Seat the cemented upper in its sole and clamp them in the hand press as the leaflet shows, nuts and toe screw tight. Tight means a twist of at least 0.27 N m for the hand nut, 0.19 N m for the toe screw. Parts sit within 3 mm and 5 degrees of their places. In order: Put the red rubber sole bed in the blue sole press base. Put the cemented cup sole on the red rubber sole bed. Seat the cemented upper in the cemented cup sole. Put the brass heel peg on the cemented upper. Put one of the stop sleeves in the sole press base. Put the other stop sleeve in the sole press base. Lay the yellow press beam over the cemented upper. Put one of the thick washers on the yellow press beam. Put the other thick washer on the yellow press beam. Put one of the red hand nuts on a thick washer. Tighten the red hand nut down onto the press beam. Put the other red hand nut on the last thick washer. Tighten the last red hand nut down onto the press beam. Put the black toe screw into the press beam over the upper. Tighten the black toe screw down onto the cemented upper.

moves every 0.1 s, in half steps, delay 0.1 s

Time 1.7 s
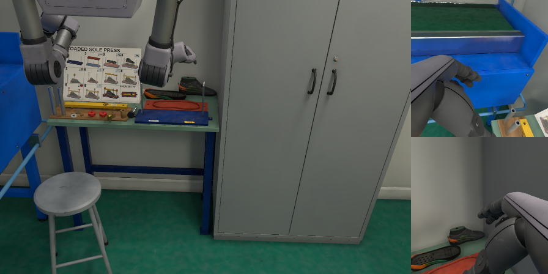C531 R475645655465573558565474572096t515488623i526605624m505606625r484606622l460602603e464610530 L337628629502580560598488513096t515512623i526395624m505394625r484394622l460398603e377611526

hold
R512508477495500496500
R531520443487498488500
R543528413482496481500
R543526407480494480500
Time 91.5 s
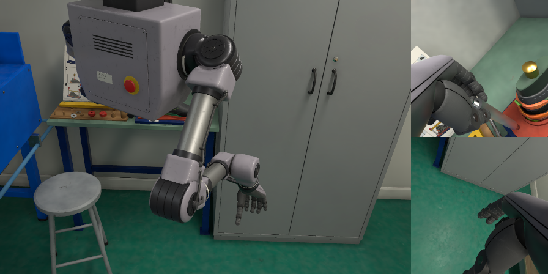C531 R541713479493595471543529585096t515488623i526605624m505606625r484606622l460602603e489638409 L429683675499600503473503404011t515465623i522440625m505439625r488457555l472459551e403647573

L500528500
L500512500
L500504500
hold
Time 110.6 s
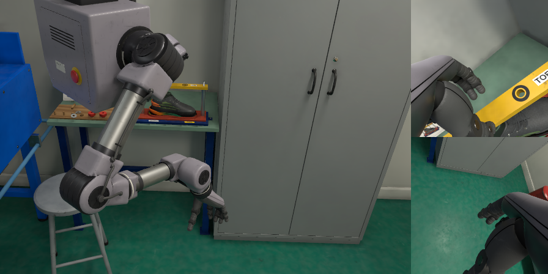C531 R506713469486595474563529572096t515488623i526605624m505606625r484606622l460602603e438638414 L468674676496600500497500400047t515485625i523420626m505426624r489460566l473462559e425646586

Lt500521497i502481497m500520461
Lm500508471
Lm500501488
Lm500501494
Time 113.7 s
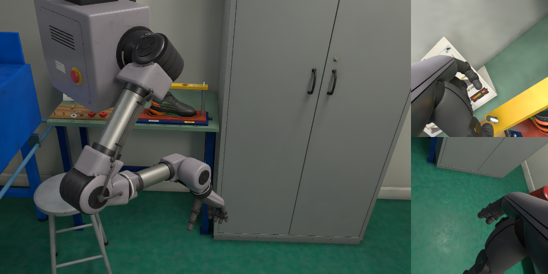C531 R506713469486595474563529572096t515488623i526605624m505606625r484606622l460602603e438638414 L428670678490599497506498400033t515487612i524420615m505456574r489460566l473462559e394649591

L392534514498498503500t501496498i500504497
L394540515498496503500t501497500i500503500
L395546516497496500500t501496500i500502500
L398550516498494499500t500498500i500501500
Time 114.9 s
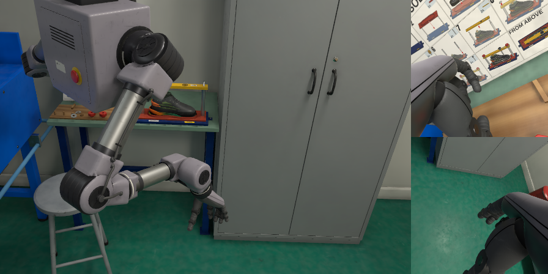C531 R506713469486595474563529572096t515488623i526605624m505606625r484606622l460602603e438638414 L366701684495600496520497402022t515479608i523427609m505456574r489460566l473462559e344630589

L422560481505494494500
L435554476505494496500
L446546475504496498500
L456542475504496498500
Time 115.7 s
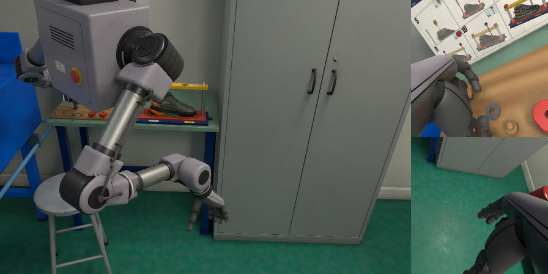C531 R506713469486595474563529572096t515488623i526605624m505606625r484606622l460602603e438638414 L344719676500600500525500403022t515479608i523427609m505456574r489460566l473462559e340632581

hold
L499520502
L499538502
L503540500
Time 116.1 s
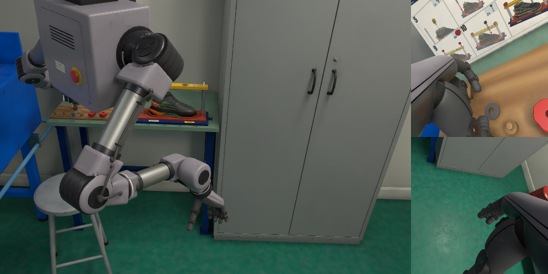C531 R506713469486595474563529572096t515488623i526605624m505606625r484606622l460602603e438638414 L344721677500600500525500403022t515479608i523427609m505456574r489460566l473462559e341633581

L501528498500500500500
L498520499
L500516500
L502510501
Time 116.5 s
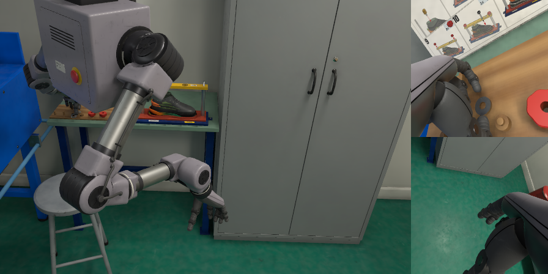C531 R506713469486595474563529572096t515488623i526605624m505606625r484606622l460602603e438638414 L345727676500600500525500403022t515479608i523427609m505456574r489460566l473462559e348638581

hold
hold
L498500499t500498500i500501500
Lt500495500i499505500
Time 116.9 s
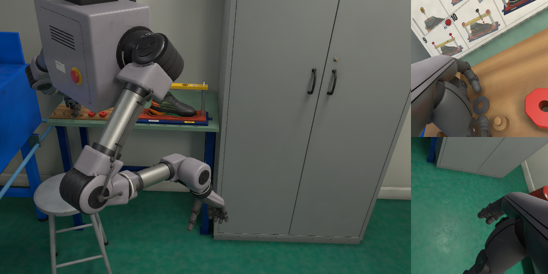C531 R506713469486595474563529572096t515488623i526605624m505606625r484606622l460602603e438638414 L345728676500600500525500403022t515479608i523427609m505456574r489460566l473462559e349639582

hold
Li499505500
Li499505500
Li499505500
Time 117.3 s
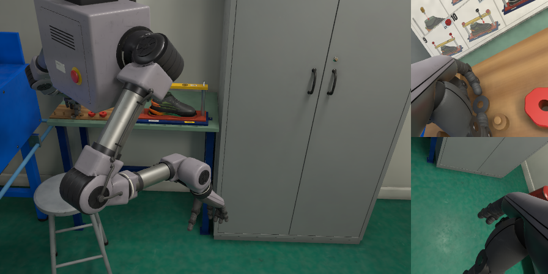C531 R506713469486595474563529572096t515488623i526605624m505606625r484606622l460602603e438638414 L345728676500600500525500403015t515475608i523433609m505456574r489460566l473462559e349639581

Lt500499500i499505500
Lt500497500i499505500
Lt500501500i500501500
Lt501498499i500502499m500500499r500500499l500500499
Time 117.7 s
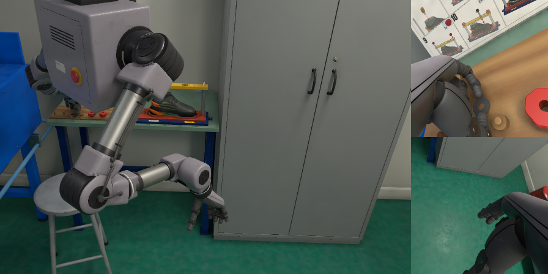C531 R506713469486595474563529572096t515488623i526605624m505606625r484606622l460602603e438638414 L345728677500600500525500403012t515474609i522438610m505456574r489460566l473462559e349639581

Lt501496498i500503498m500500497r500500497l500500497
Lt501495498i500504498
L500500500m500500497r500500497
L500494500m500500497r500500497l500500498
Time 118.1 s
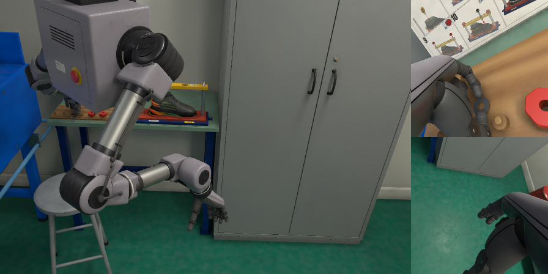C531 R506713469486595474563529572096t515488623i526605624m505606625r484606622l460602603e438638414 L345728676500600500525500403012t515474608i522437609m505456572r489460563l473462557e349639581

L500490500m500500497l500500498
L500486500m500500497r500500497l500500498
L500484500m500500497r500500497l500500498
L500484500
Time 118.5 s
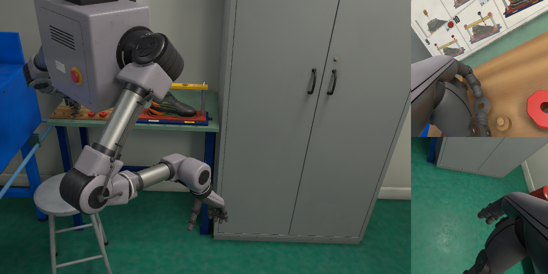C531 R506713469486595474563529572096t515488623i526605624m505606625r484606622l460602603e438638414 L345726676500600500525500403012t515473608i522437610m505456568r489460560l473462555e347638581

L499484502m500500497r500499498l500499498
L502484501
L500486500
L500492500
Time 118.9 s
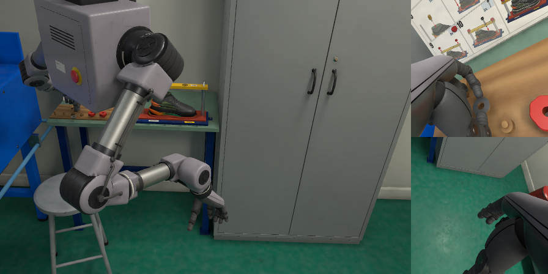C531 R506713469486595474563529572096t515488623i526605624m505606625r484606622l460602603e438638414 L345722676500600500525500403012t515473608i522437610m505456565r488459558l473461553e344635581

L500496500
hold
hold
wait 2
L535478517500506500500
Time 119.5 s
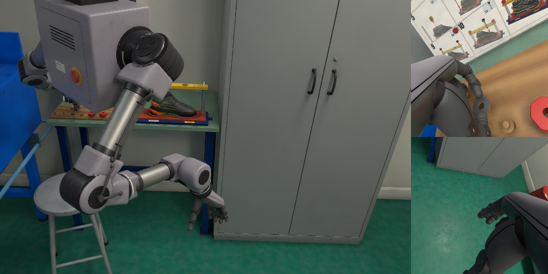C531 R506713469486595474563529572096t515488623i526605624m505606625r484606622l460602603e438638414 L345722676500600500525500403011t515473608i522437610m505456565r488459558l473461552e343634581

L573456533500510500500
L599442542500512500500
L599446538500510500500
L599448535500510500500
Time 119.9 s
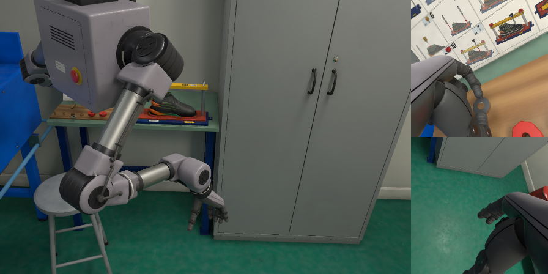C531 R506713469486595474563529572096t515488623i526605624m505606625r484606622l460602603e438638414 L357715682500600500520500402011t515473608i522437610m505456565r488459558l473461552e344634584

L599452532500508500500
L602450532498508499500
L601454529497506500500
L604454526497506500500
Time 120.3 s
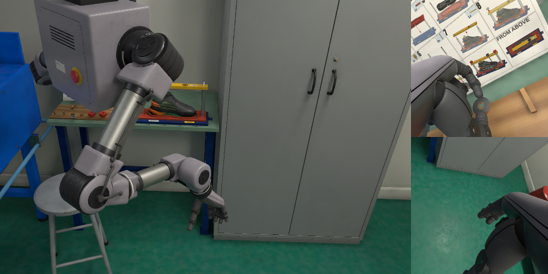C531 R506713469486595474563529572096t515488623i526605624m505606625r484606622l460602603e438638414 L374705688500600500515500401011t515473608i522437610m505456565r488459558l473461552e353637589

L608454524498506499500
L607456521497506498500
L605460517497504498500
L608460514497504498500
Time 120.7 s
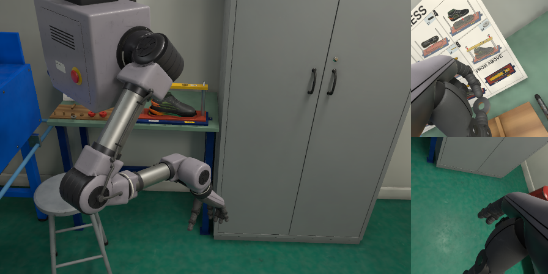C531 R506713469486595474563529572096t515488623i526605624m505606625r484606622l460602603e438638414 L398695693501600498510498401011t515473608i522437610m505456565r488459558l473461552e368642594

L607460511497506498500
L607462508495508496500
L609462505496508495500
L610464500498508496500
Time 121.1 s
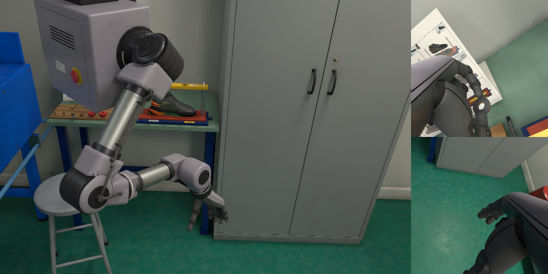C531 R506713469486595474563529572096t515488623i526605624m505606625r484606622l460602603e438638415 L420687696503600495506495400011t515473608i522437610m505456565r488459558l473461552e387643598

L612464497497508498500
L609466495498508499500
L610466490500510497500
L612468484500512497500
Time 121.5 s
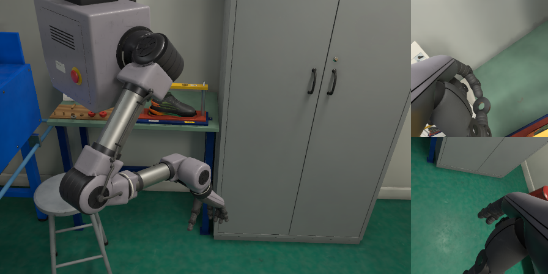C531 R506713469486595474563529572096t515488623i526605624m505606625r484606622l460602603e438638414 L443680695504600493500493400011t515473608i522437610m505456565r488459558l473461552e406641601

L612472482498512499500
L613474480500512500500
L611476476503512500500
L607484471503512500500
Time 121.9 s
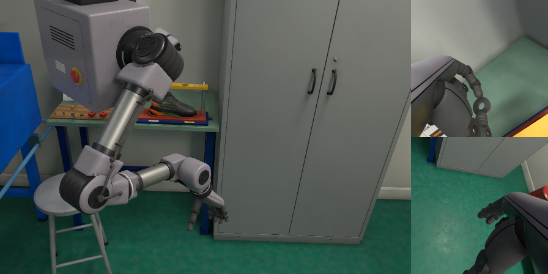C531 R506713469486595474563529572096t515488623i526605624m505606625r484606622l460602603e438638414 L466673692505600492492493401011t515473608i522437610m505456565r488459558l473461552e424636600

L607490465504512498500
L606498462506514499500
L597504461506514499500t500496499i500505497m500499500r500499500l500499500
L579512462506512499500
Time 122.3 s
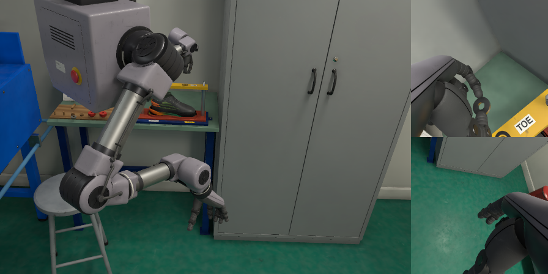C531 R506713469486595474563529572096t515488623i526605624m505606625r484606622l460602603e438638414 L488671685505600495483496402011t515473608i522437610m505456565r488459558l473461552e438632595

L565514467504510498500
L554518468504508498500
L546516472504506498500
L529512482503504500500
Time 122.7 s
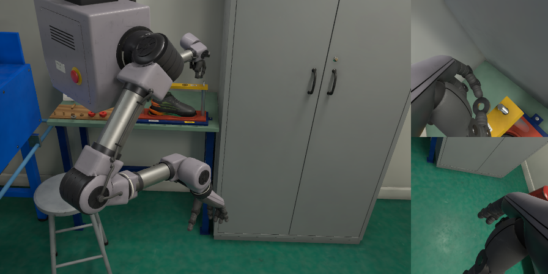C531 R506713469486595474563529572096t515488623i526605624m505606625r484606622l460602603e438638414 L502674679505600498475499403012t515474609i522438609m505455564r488458558l472461552e445630591

hold
L499500502
L499500502
hold
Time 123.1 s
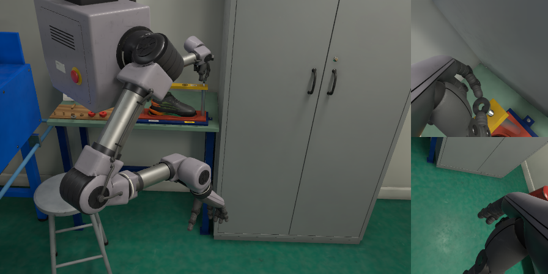C531 R506713469486595474563529572096t515488623i526605624m505606625r484606622l460602603e438638414 L506675676505600499474500404012t515474609i522438609m505455565r488458558l472460552e447630589

L499502502498500499500
L500504503497500500500
L500506503496500502500
L502508501
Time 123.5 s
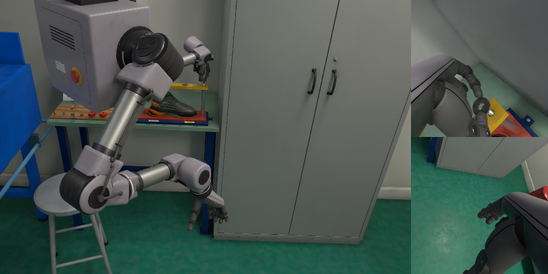C531 R506713469486595474563529572096t515488623i526605624m505606625r484606622l460602603e438638414 L505676676505600498474499404012t515474609i522438609m505455565r488458558l472460552e447629589

L499512502497500500500
L498518499
L498520499
L500520500
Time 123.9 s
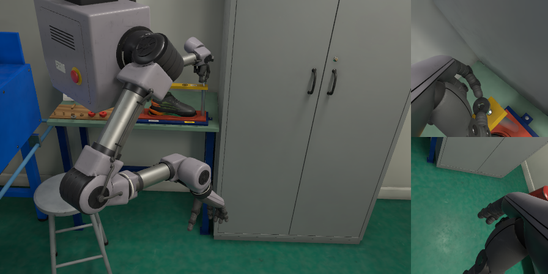C531 R506713469486595474563529572096t515488623i526605624m505606625r484606622l460602603e438638414 L506678677504600496474497404012t515474609i522438609m505455565r488458558l472460552e447628590

L500520500
L500518500
L500512500
hold
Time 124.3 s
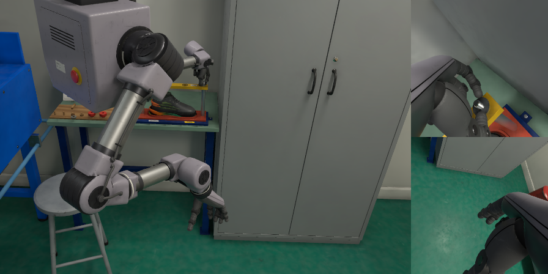C531 R506713469486595474563529572096t515488623i526605624m505606625r484606622l460602603e438638414 L506682676504600496474497404012t515474609i522438609m505455565r488458558l472460552e447628591

hold
hold
Lt501498499i500502499
Lt500501500i500501500
Li500499500
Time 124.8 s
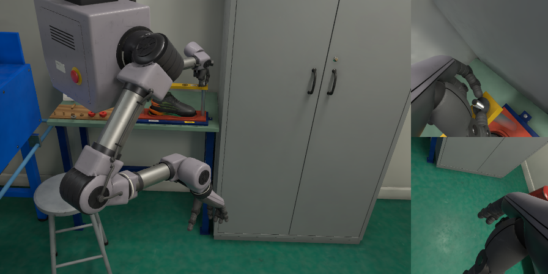C531 R506713469486595474563529572096t515488623i526605624m505606625r484606622l460602603e438638414 L506683677504600496474497404012t515474609i522438609m505455565r488458558l472460552e447628591

Lt500501500
Lt500501500i500497500m500500501r500500501l500500501
Lt501504500i501493501m500501505r500501504l500501504
Lt501506500i501492500m500501507r500501505l500501504
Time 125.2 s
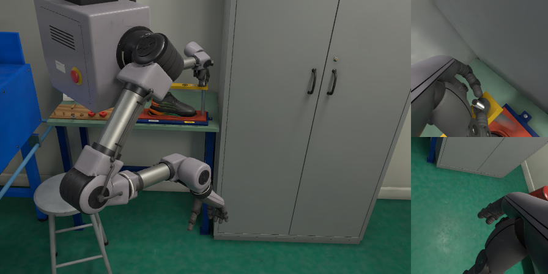C531 R506713469486595474563529572096t515488623i526605624m505606625r484606622l460602603e438638414 L506683677504600496474497404014t515475609i522437609m505455565r488458558l472460553e447628591

Lt501504500m500501507r500501505l500501504
Lt500501500i500497500m500500505r500501504l500501503
Lr500501503l500501503
hold
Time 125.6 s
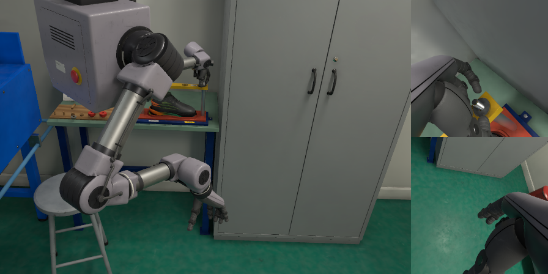C531 R506713469486595474563529572096t515488623i526605624m505606625r484606622l460602603e438638414 L506683677504600496474497404022t516480609i523429609m505457573r489459564l473462557e447628591

Li500499500r500500501
Lr500500501
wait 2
L496470502
L485440504500496500500
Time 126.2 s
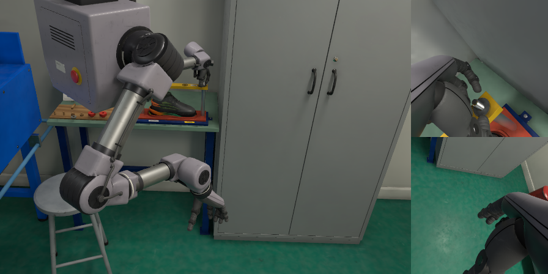C531 R506713469486595474563529572096t515488623i526605624m505606625r484606622l460602603e438638414 L505683676504600496474497404022t515479609i523428609m505456574r489460566l473462559e447628591

L458432509501484498500
L428450509500472500500
L407464507500464500500
L396472504501460498500
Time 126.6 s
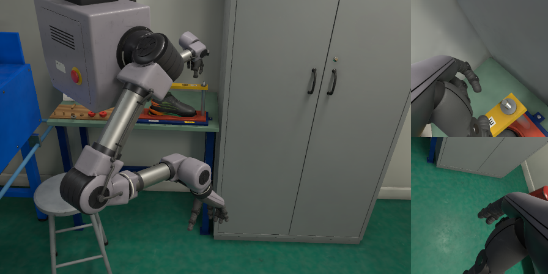C531 R506713469486595474563529572096t515488623i526605624m505606625r484606622l460602603e438638414 L498671678506600497483498401022t515479609i523428609m505456574r489460566l473462559e443632590

L393480499501458498500
L389484494500458497500
L390490490500458497500
L387496487500458497500
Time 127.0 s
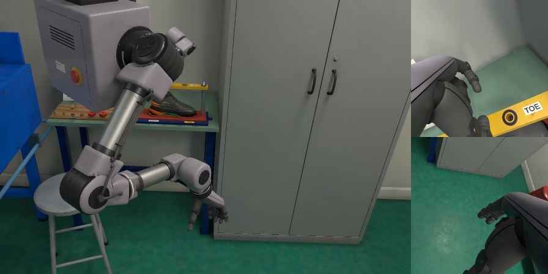C531 R506713469486595474563529572096t515488623i526605624m505606625r484606622l460602603e438638414 L474666677509600500515499401022t515479609i523428609m505456574r489460566l473462559e432641588

L383502482500458497500
L386506479498460496500
L384512478497460498500
L386518479498460499500
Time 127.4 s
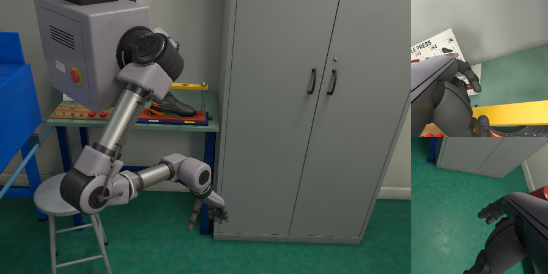C531 R506713469486595474563529572096t515488623i526605624m505606625r484606622l460602603e438638414 L451666674511599503543498410022t515479609i523428609m505456574r489460566l473462559e417649586

L386524479497462500500
L386532479497462500500
L389538481496464502500
L392544484496466502500
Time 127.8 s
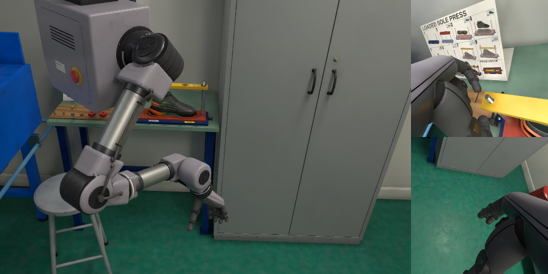C531 R506713469486595474563529572096t515488623i526605624m505606625r484606622l460602603e438638414 L428672669511599505566496425022t515479609i523428609m505456574r489460566l473462559e398653585

L396548489495468504500
L394554490493468502500
L398558493492468504500
L398560496494470505500
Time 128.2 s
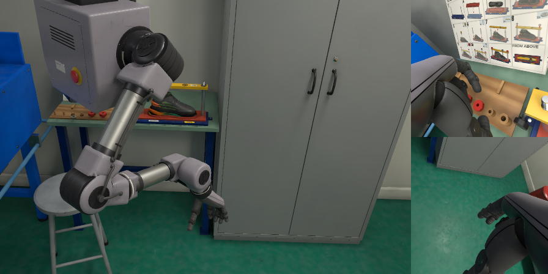C531 R506713469486595474563529572096t515488623i526605624m505606625r484606622l460602603e438638414 L406682667509600503581495442022t515479609i523428609m505456574r489460566l473462559e379651584

L403562499494472505500
L402564501495472504500
L402562501496470505500
L400562500496470505500
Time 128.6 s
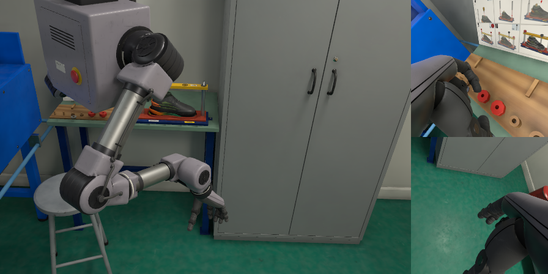C531 R506713469486595474563529572096t515488623i526605624m505606625r484606622l460602603e438638414 L386695666505600501591496460022t515479609i523428609m505456574r489460566l473462559e366647584

L400562497498472503500
L402558496498474503500
L405554493499474504500
L415548493500476503500
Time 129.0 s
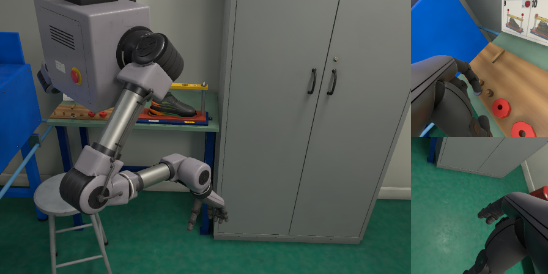C531 R506713469486595474563529572096t515488623i526605624m505606625r484606622l460602603e438638414 L365708666503600499598497479022t515479609i523428609m505456574r489460566l473462559e359644585

L423540492500480503500
L432534491500482503500
L437532490500484503500
L444528491500486503500
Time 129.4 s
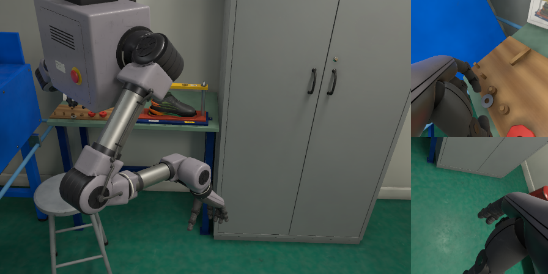C531 R506713469486595474563529572096t515488623i526605624m505606625r484606622l460602603e438638414 L349716664501600499600499494022t515479609i523428609m505456574r489460566l473462559e357642585

L465516493502490501500
L488504499
hold
hold
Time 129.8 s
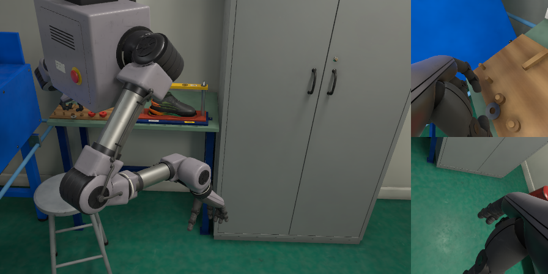C531 R506713469486595474563529572096t515488623i526605624m505606625r484606622l460602603e438638414 L343719663501600500600499500022t515479609i523428609m505456574r489460566l473462559e356641586

hold
L500516500
L500532500
L500534500
